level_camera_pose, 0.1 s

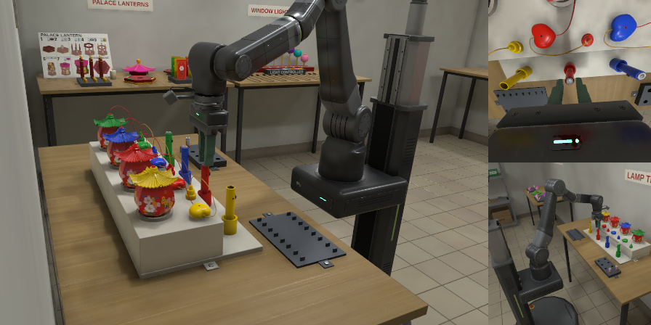R -73 329 920, -2 100 -2, -46 1 89, 24. Base. Camera 460, 2 34 94, 100 -5 0
R482582480498600498454501589024 B500500500

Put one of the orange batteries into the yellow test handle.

hold
